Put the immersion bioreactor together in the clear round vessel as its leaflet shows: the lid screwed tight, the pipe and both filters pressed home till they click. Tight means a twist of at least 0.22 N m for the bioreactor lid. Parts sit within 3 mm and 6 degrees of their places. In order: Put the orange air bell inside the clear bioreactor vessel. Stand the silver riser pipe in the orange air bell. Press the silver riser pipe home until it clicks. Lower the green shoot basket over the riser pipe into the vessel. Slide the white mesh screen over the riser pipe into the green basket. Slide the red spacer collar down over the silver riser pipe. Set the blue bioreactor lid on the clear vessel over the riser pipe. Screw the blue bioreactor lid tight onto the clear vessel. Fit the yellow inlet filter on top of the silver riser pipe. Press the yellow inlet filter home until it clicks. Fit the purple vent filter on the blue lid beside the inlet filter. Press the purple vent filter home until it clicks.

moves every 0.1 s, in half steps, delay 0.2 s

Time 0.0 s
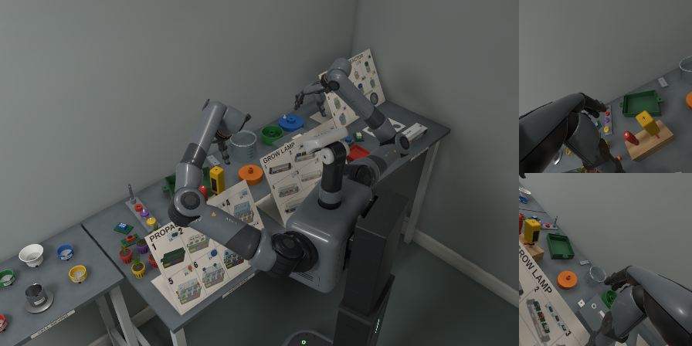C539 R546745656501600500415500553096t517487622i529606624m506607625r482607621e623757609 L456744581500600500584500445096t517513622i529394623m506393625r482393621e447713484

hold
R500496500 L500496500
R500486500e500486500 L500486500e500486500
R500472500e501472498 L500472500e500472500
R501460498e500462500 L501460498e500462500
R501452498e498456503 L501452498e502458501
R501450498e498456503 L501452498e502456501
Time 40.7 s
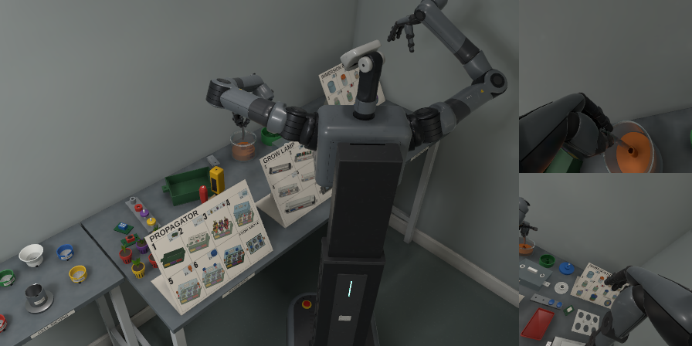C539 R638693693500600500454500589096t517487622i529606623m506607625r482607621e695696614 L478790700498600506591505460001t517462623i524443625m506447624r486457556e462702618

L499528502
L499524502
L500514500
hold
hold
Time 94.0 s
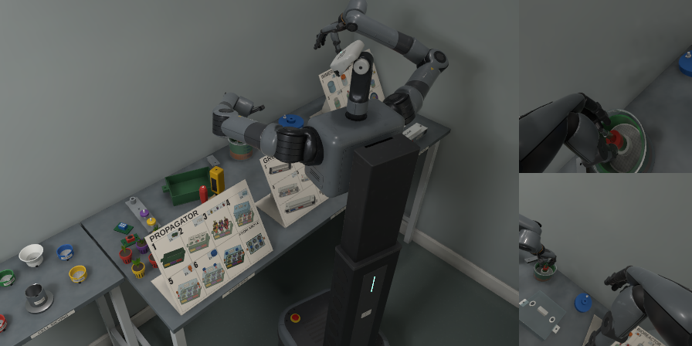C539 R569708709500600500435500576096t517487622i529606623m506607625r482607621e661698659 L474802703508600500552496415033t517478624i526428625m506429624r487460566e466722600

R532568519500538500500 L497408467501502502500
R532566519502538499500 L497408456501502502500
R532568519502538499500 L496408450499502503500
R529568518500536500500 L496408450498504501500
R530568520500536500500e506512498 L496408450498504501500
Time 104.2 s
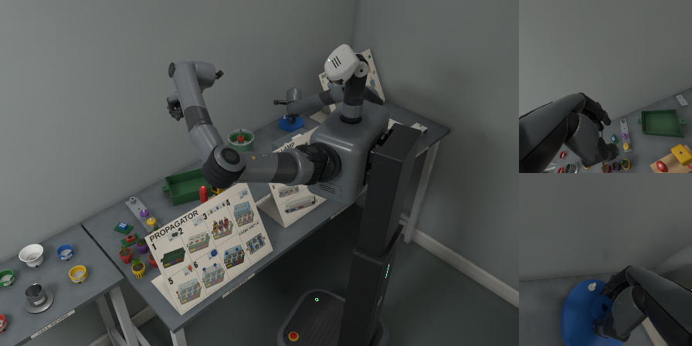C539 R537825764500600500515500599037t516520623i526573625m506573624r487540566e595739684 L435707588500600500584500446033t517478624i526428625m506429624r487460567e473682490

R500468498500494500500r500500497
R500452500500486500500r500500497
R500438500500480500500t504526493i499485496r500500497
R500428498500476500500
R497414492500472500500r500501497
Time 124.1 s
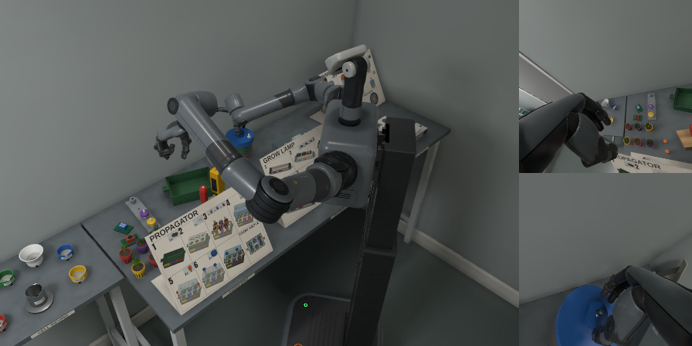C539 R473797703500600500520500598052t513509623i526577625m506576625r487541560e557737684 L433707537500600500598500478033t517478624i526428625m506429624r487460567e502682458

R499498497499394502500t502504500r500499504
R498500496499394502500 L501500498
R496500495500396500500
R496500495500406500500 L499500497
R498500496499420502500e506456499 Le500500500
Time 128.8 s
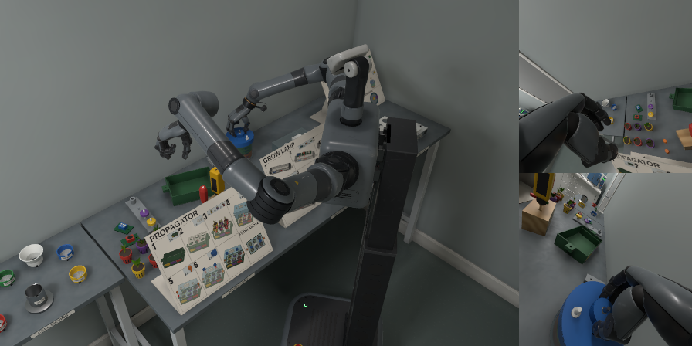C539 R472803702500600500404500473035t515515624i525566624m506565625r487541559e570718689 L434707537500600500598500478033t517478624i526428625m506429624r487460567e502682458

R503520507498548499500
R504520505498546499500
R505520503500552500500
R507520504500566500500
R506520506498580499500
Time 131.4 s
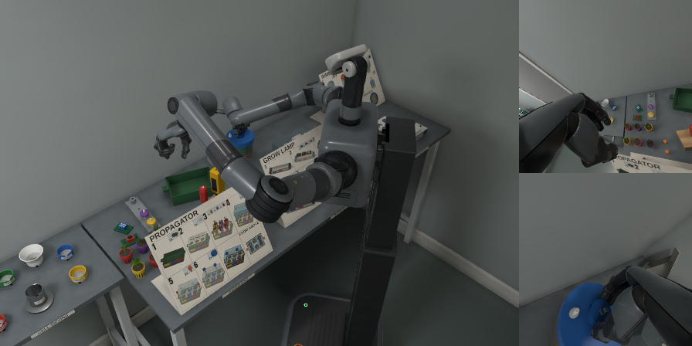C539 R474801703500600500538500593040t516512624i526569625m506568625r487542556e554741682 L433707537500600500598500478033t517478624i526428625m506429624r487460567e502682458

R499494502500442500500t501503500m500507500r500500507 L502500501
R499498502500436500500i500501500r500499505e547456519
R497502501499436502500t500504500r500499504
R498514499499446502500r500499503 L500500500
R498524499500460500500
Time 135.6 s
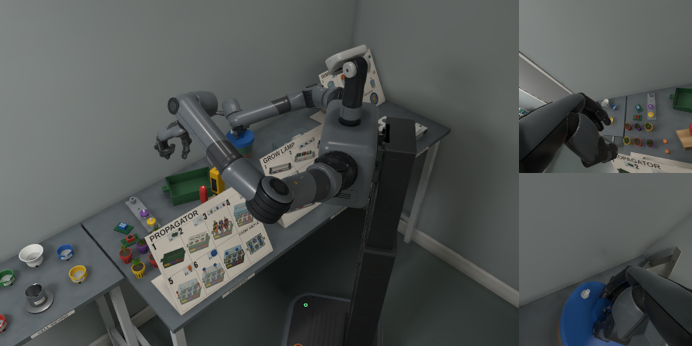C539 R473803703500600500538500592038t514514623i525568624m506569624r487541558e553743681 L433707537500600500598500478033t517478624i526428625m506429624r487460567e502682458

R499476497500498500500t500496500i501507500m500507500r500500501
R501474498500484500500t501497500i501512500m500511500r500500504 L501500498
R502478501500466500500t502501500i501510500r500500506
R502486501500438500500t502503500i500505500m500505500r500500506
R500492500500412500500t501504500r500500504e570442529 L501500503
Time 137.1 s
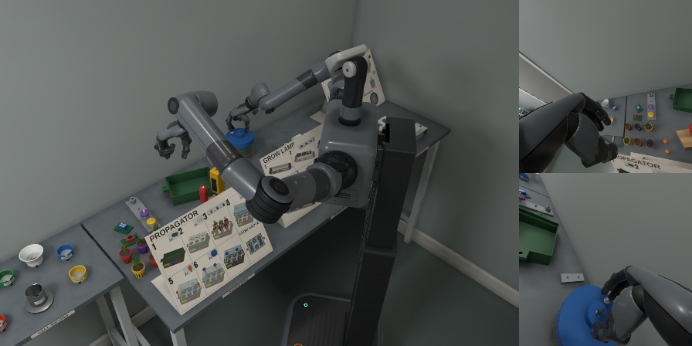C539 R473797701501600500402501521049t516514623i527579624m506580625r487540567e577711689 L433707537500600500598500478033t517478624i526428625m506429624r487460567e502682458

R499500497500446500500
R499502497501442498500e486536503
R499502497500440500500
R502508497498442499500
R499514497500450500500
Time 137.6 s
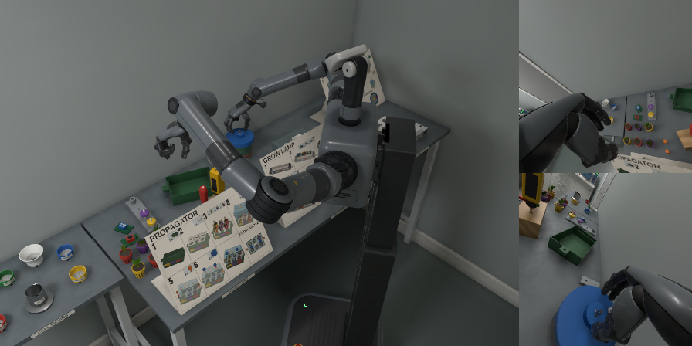C539 R472797701500600501405500469049t516514623i527579624m506580625r487540567e573713689 L433707537500600500598500478033t517478624i526428625m506429624r487460567e502682458

R499524497500464500500
R501526498500482500500
R500520500
R500514500
Rt501502500
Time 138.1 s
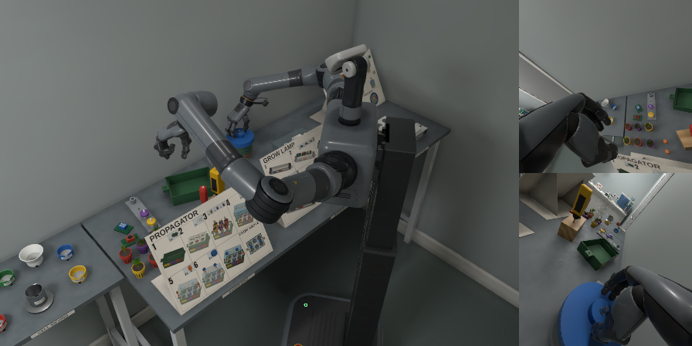C539 R472802701500600500420500439051t516513623i527579624m506580625r487540567e567724688 L433707537500600500598500478033t517478624i526428625m506429624r487460567e502682458

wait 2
Rt500501500i500496500m500496500
Ri500495500m500495500
hold
Ri500496500m500495500
Rt500501500i500496500m500495500
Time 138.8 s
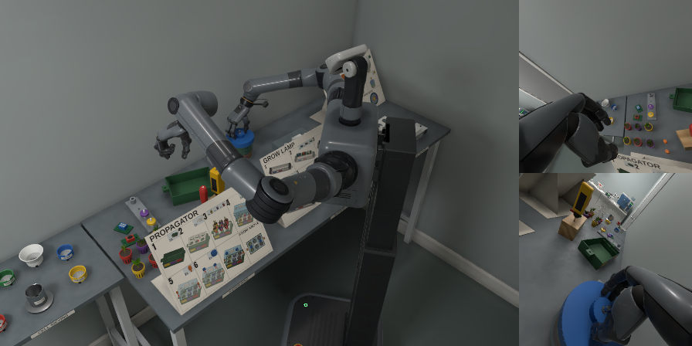C539 R472803701500600500420500440048t517512623i526577624m506577624r487540567e567725688 L433707537500600500598500478033t517478624i526428625m506429624r487460567e502682458

Ri500496500m500495500
Ri500496500m500495500
Ri500496500m500495500
Ri500496500m500495500
Ri500495500m500495500
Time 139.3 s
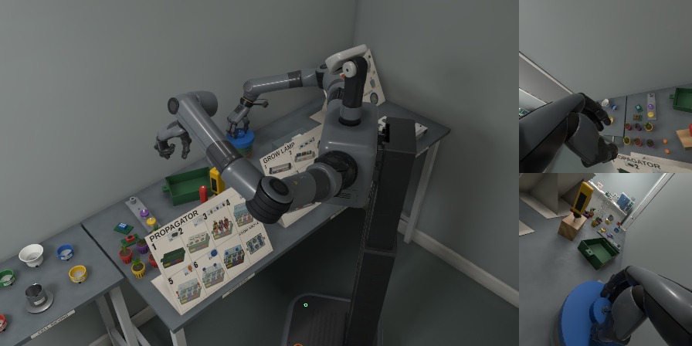C539 R472803701500600500420500440043t517512623i526573624m506570624r487540567e567725688 L433707537500600500598500478033t517478624i526428625m506429624r487460567e502682458

R502502501m500501500 L499500502
Ri500495500
Ri500495500
Rt500505500i500499500m500497499
Rt501519498i499493498m500491497r500500498
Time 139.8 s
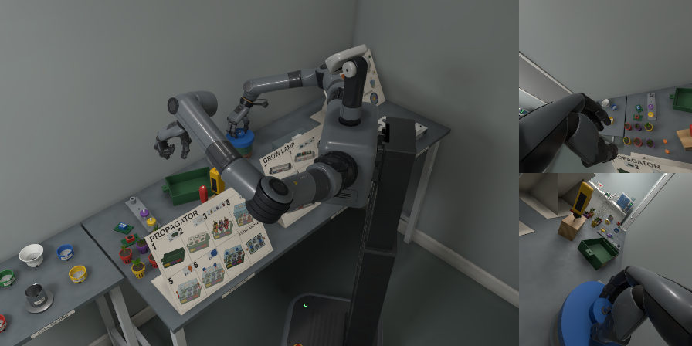C539 R472803701500600500420500440040t517512623i525567625m506568625r487540567e567725688 L433707537500600500598500478033t517478624i526428625m506429624r487460567e502682458

Rt502532493i499487495m500485494r500500497
R502506501t503538490i499482494m500483493
R501514503r500500497
R499520502500508500500i499482494m500482493r500500497
R499522502500532500500
R498522503498552499500t504537490r500500497
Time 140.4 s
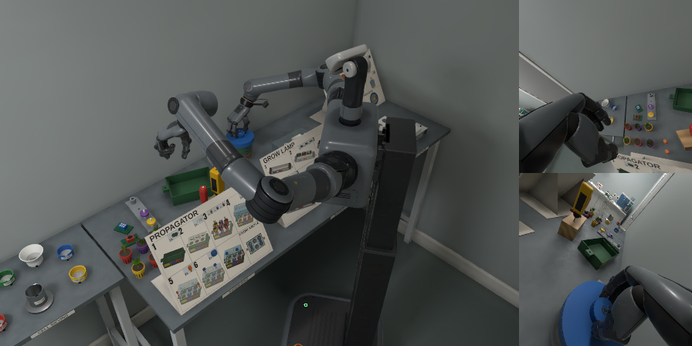C539 R473803701500600500420500440035t517515623i525566624m506567624r487540563e567725688 L433707537500600500598500478033t517478624i526428625m506429624r487460567e502682458

R498522506498558499500
R498522506498558499500
R501522506498556499500r500501498
R499522504498554499500e520504499
R501522503498554499500e525528498
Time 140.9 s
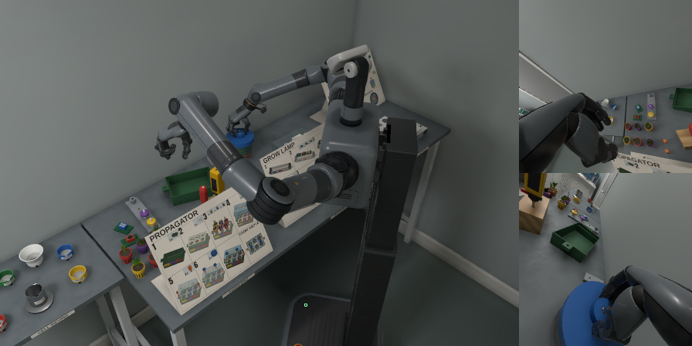C539 R472803701500600501402500479035t515514623i525565624m506566624r487540560e572718689 L434707536500600500598500478033t517478624i526428625m506429624r487460567e502682458

R502522501499554502500i499484495r500501498e524536496
R503524502499564502500e519554493
R502528504497578501500e514568490
R502534504499588502500e500580486
R503544502500590500500
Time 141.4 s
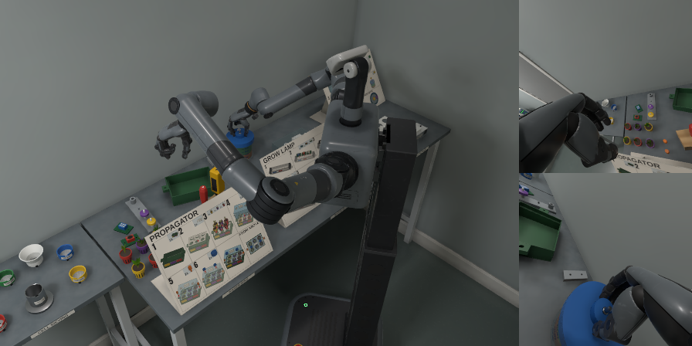C539 R472804701500600500405500531035t514514623i525565624m506566624r487542557e578722688 L434707537500600500598500478033t517478624i526428625m506429624r487460567e502682458

R503550502497582501500
R504554501497574501500
R506556499500562500500
R504556498500552500500
R504556498498548499500
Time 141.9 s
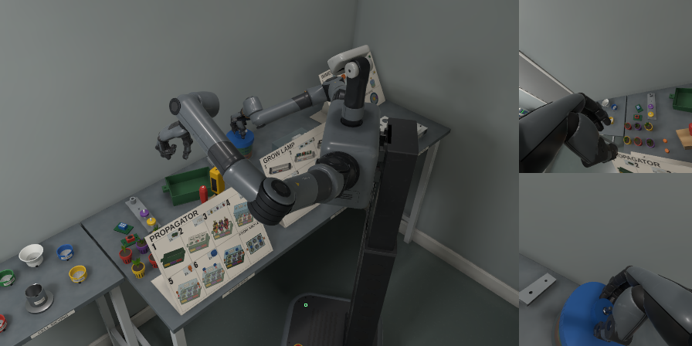C539 R472804702499600500453500588035t512514623i525565624m506567624r487542556e573739685 L434707536500600500598500478033t517478624i526428625m506429624r487460567e502682458

R505556496499546497500e468538479
R505556496499546497500
R505556496498548499500
R506556494498548499500
R506556494498546496500
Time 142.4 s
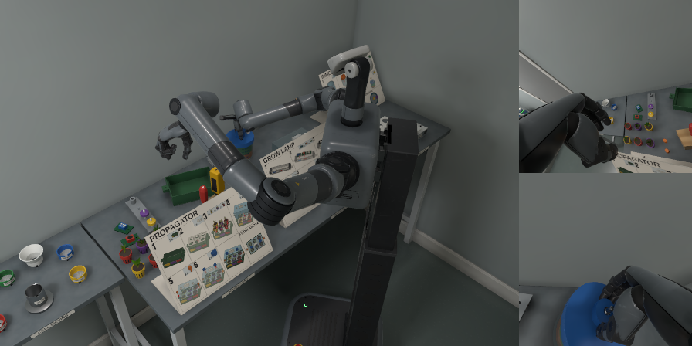C539 R472804703499600501496499600035t508515622i525564624m506568624r487542556e563747680 L434707536500600500598500478033t517478624i526428625m506429624r487460567e502682458

R506556494498534496500
hold
Rt515536491r500501500
R506554494497506498500
hold
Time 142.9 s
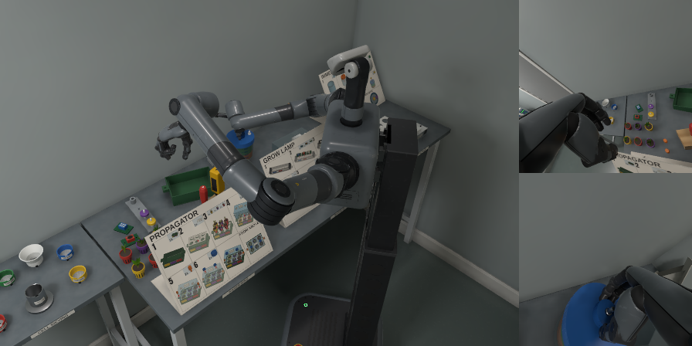C539 R472804703499600501526499597033t503516622i525563623m506568624r487542556e556752677 L434707536500600500598500478033t517478624i526428625m506429624r487460567e502682458

hold
R505536496t509521498i499493498m500489497
R505518496t501502500i500499500m500499500
R502510497t499499500i500501500m500501500 L493502510
R502500497t499499500i500502500m500502500
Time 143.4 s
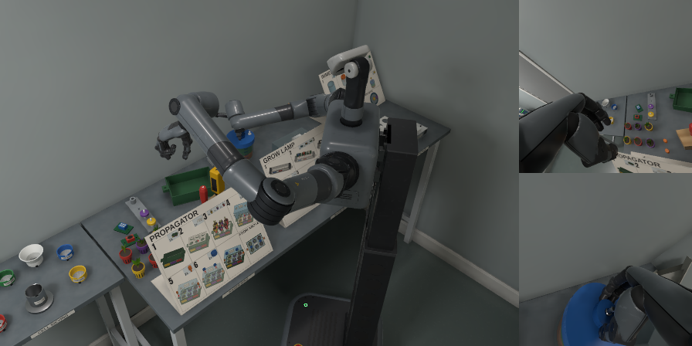C539 R473804703499600501527499596034t504515622i525563623m506568624r486543556e556752677 L434707536500600500598500478033t517478624i526428625m506429624r487460567e502682458

R502490497t500499499i500503500m500502500e501490506
R502478497500498500500t500498499i500503500m500502500
R499472497500484500500t505495500i501512500m500508500r500499503
R499474497500470500500t509498502i501515501m500509501r500498506
R497480493500466500500t511501502i501512501m500507501r500497507
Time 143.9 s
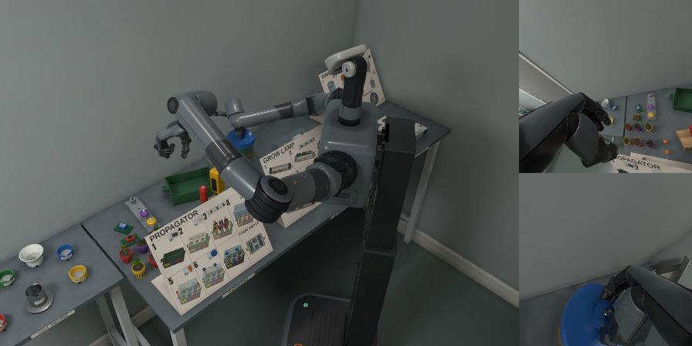C539 R473802702500600500527500596040t503512621i525566624m506571624r486543556e557750678 L433707537500600500598500478033t517478624i526428625m506429624r487460567e502682458

R492484490500464500500t508504502i500505501r500499506
R490490486500464500500t505504501r500500504
R489496481499464502500r500500503
R488498478499464502500t502501500
R488498478500464500500 L501500498
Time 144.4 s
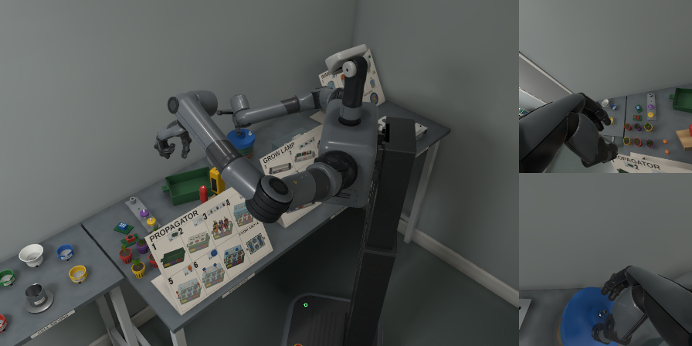C539 R472796700501600500496500600051t515512623i527580625m506579625r487540565e563746681 L433707538500600500598500478033t517478624i526428625m506429624r487460567e502682458

R487500480500462500500e515482510 L501500498
R489500481500462500500e515480510
R489500481500464500500e514484507
R487500480499464502500
R488500478499464502500
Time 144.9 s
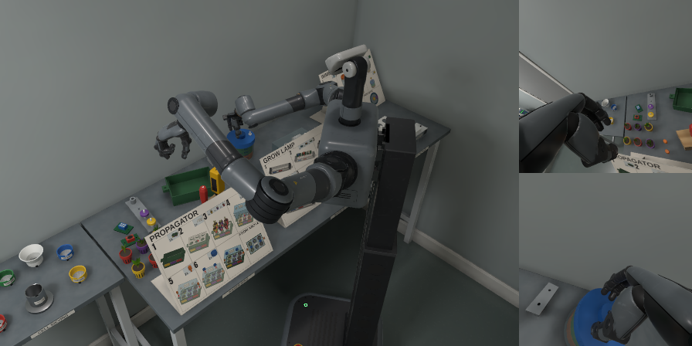C539 R468796694501600500461500592049t517514624i527579625m506579625r487540566e568742684 L433707537500600500598500478033t517478624i526428625m506429624r487460567e502682458

R490498479500464500500
R489498481500464500500
R488498482500464500500
R487500480500464500500
R490500479499464502500
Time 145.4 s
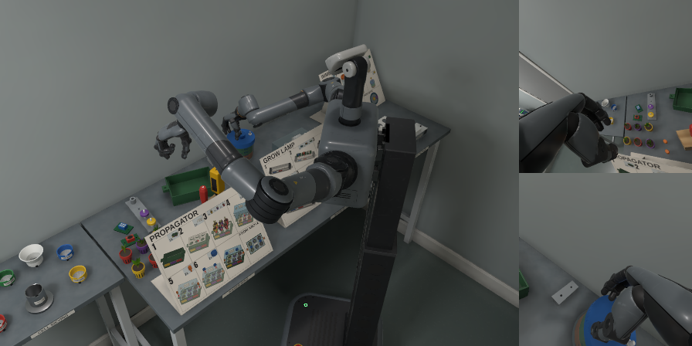C539 R465796688500600500432500573049t517514623i527579625m506579625r487540566e571738685 L433707537500600500598500478033t517478624i526428625m506429624r487460567e502682458

R489500481499464502500
R488500478500464500500
R489498481500464500500
R489498481500464500500
R487500480500464500500e489480505
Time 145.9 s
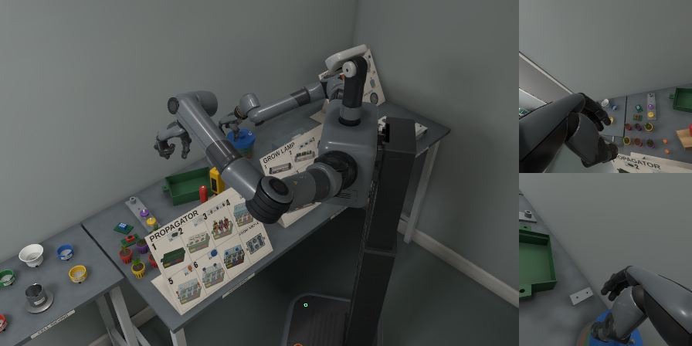C539 R462796682500600500411500545049t517514623i527579625m506579625r487540566e572735686 L433707537500600500598500478033t517478624i526428625m506429624r487460567e502682458

R488500478500464500500
R489498481500464500500
R489498481500464500500
R487498480500464500500
R487498477500464500500
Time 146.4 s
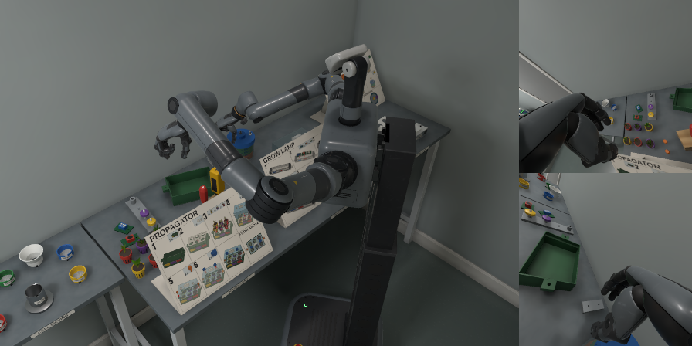C539 R458796677500600500401500512050t517514623i527579625m506579625r487540566e570730687 L433707537500600500598500478033t517478624i526428625m506429624r487460567e502682458

R484500470498470499500
R481498466500480500500
R488498475500490500500
R496498492500496500500
hold
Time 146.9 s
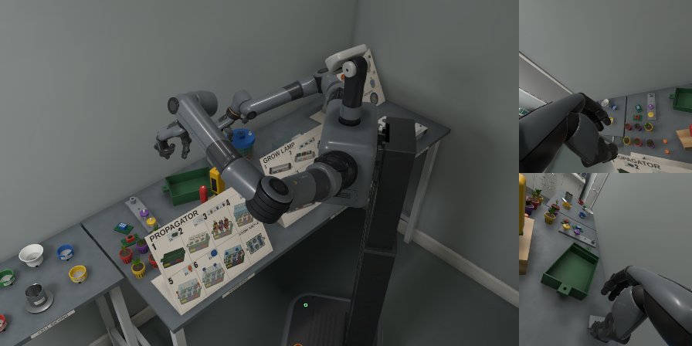C539 R454795670500600500401500483049t517514623i527579625m506579625r487540566e565730687 L433707537500600500598500478033t517478624i526428625m506429624r487460567e502682458

hold
hold
hold
R500502500
hold
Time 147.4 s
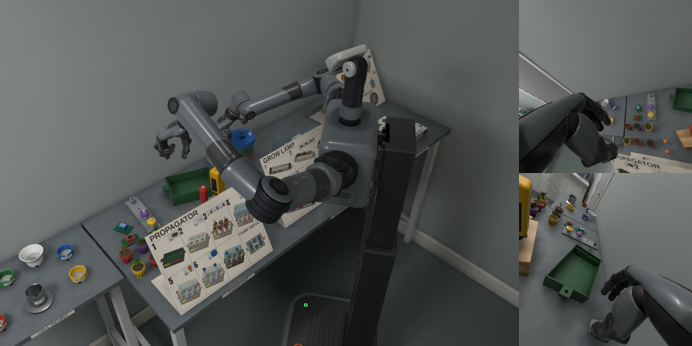C539 R454795669500600500402500481049t517514623i527579625m506579625r487540566e564730687 L433707537500600500598500478033t517478624i526428625m506429624r487460567e502682458

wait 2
B500500502
B500500511
B500500524
R499500497 B500500538
R499498494 L500500493 B500500549
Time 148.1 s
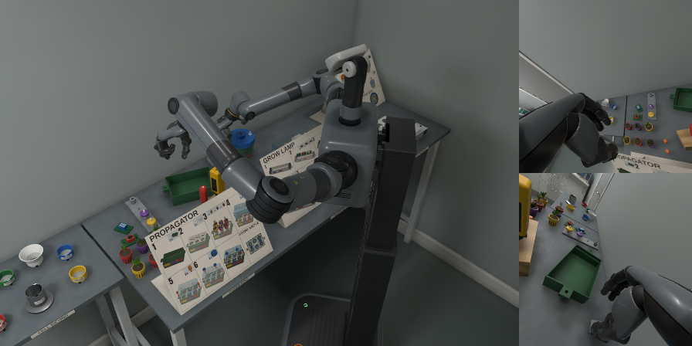C539 R453795668500600500402500480050t517514623i526579625m506579625r487540566e563730687 L433707536500600500598500479033t517478624i526428625m506429624r487460567e503682457

R498498493 B500500558
B500500565
L501500499 B500500571
B500500575
B500500576
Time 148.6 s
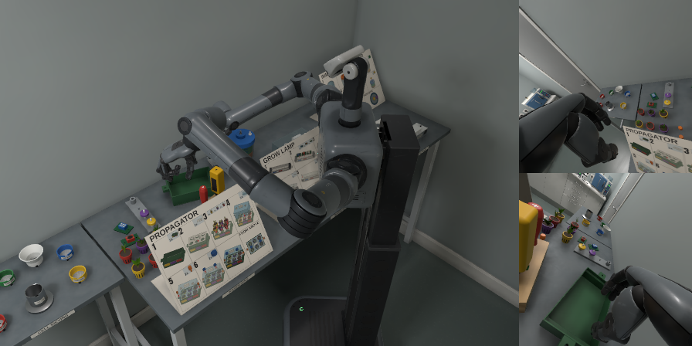C539 R434795641500600500408500462050t517514623i526579625m506579625r487540566e538730681 L440707508500600500600500498033t517478624i526428625m506429624r487460567e523682444

L502500499 B500500577
B500500574
B500500570
B500500563
B500500555
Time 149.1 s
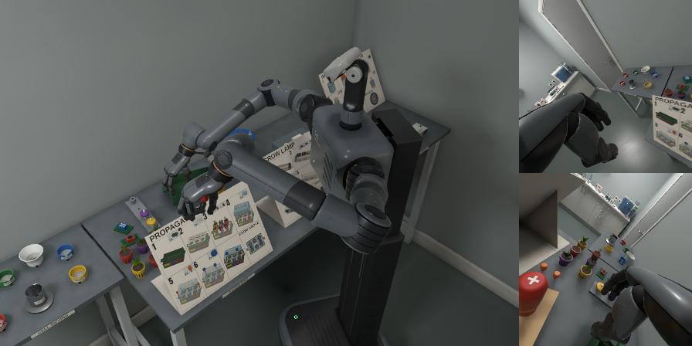C539 R416795597500600500422500437050t517514623i526579625m506579625r487540566e505730665 L460707471500600500597500526033t517478624i526428625m506429624r487460567e558682433

B500500545
B500500534
L499500503 B500500522
R499500504 L497500505 B500500509
R500500506
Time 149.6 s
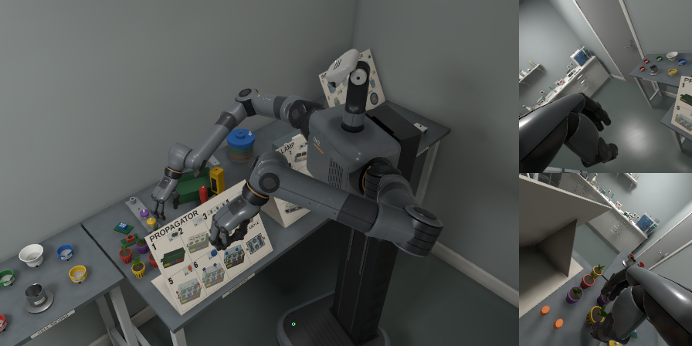C539 R412795564500600501436500423050t517514623i527579625m506579625r487540566e485730648 L479707449500600500590500545033t517478624i526428625m506429624r487460567e583682432

L497498505
hold
hold
hold
R482502516t500501500i500499500m500499500
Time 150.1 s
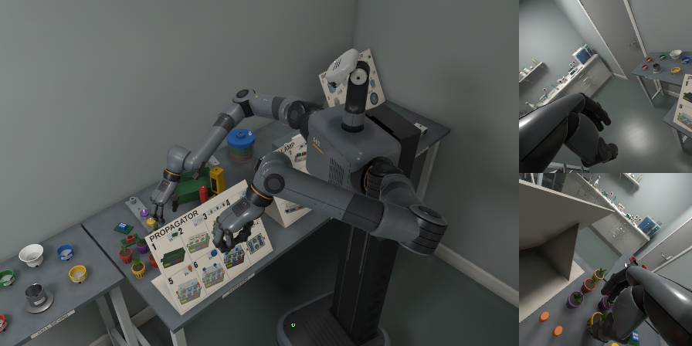C539 R412795562500600500437500422050t517514623i527579625m506579625r487540566e484730647 L481707449500600500589500546033t517478624i526428625m506429624r487460567e584682432

R461506537
R446508550
R437510556t500501500
R434514557
R436522559
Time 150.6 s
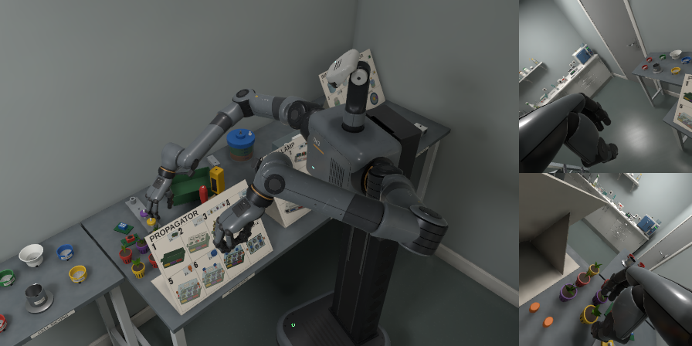C539 R404796569500600500437500422048t517514624i526579625m506578625r487540566e483730646 L481707448500600500589500546033t517478624i526428625m506429624r487460567e584682432

R449538546
R464554534
R480558518
R493552506
R500532500
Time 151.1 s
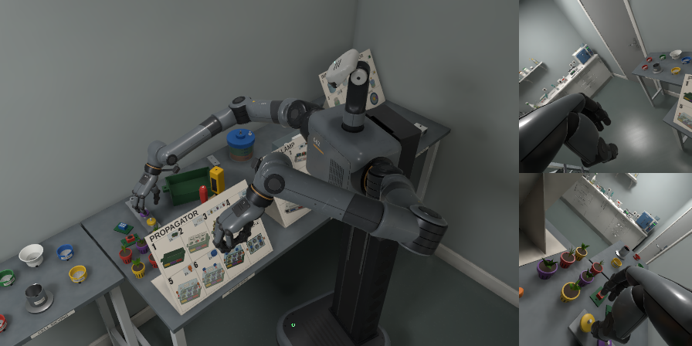C539 R389805582500600500437500422048t517515624i526579625m506578625r487540566e480735640 L481707448500600500589500546033t517478624i526428625m506429624r487460567e584682432

hold
hold
hold
R499520502
R497540505
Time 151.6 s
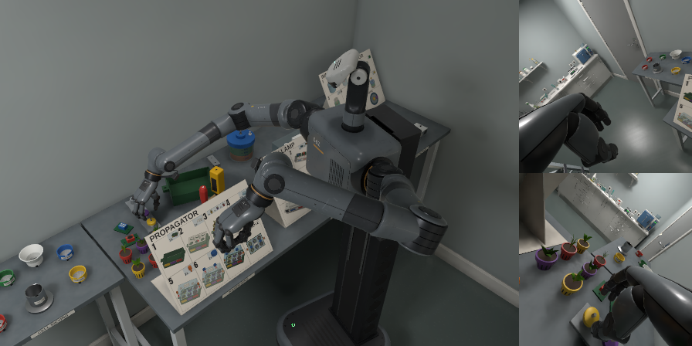C539 R388812583500600500437500422048t517515623i526579625m506578625r487540566e479739637 L481707448500600500589500546033t517478624i526428625m506429624r487460567e584682432

R499546502
R499542502
R501536502
R501528502
R500514500500500500500
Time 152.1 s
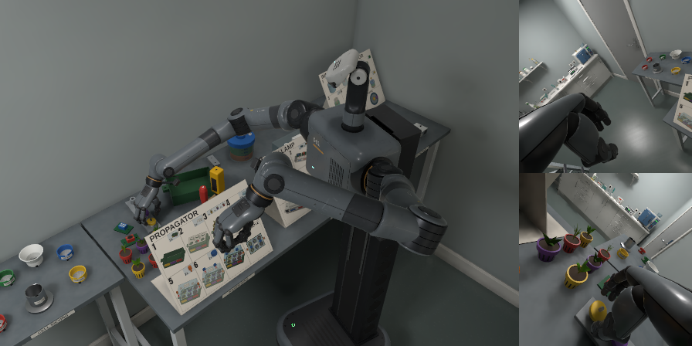C539 R387821584500600500437500422048t517515623i526579625m506578625r487540566e479743633 L481707448500600500589500546033t517478624i526428625m506429624r487460567e584682432

hold
hold
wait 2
Rt500503500i500497500m500497500
Rt500505500i499495500m500495500
Ri499495500m500495500
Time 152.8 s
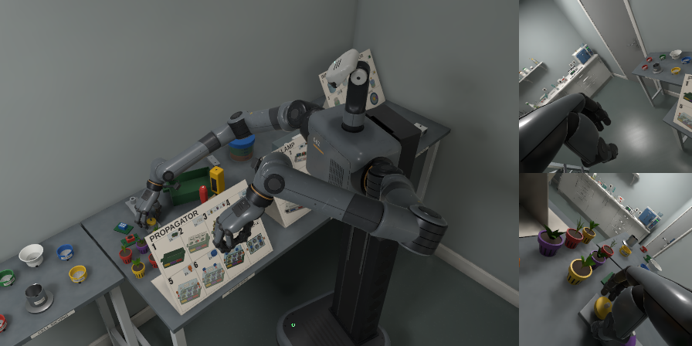C539 R388825584500600500437500422047t517515624i526579625m506578625r487540566e479745632 L481707448500600500589500546033t517478624i526428625m506429624r487460567e584682432

Rt500504500i499494500m500495500
Rt500504500i499494500m500495500
Rt500504500i499494500m500495500
Rt500504500i499494500m500495500
Rt500499500i500499500m500495500
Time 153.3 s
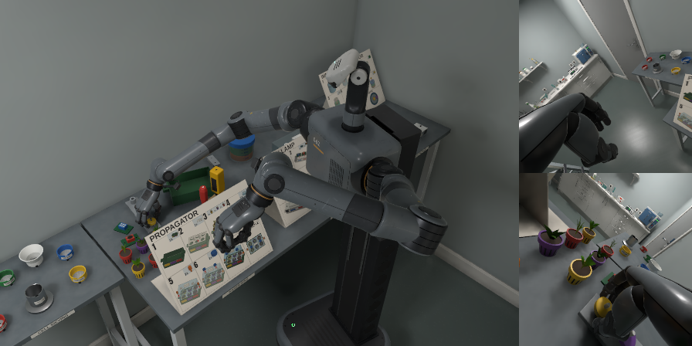C539 R388825584500600500437500422033t517521624i526570625m506571625r487540566e479745632 L481707448500600500589500546033t517478624i526428625m506429624r487460567e584682432

Rt500501500i500497499m500499500
Rt501508499i500494499m500497499r500500499
Rt501515497i499491498m500495498r500500497
Rt501515497i499492498m500495498
R501498502t501515497i499491498m500494498r500500497
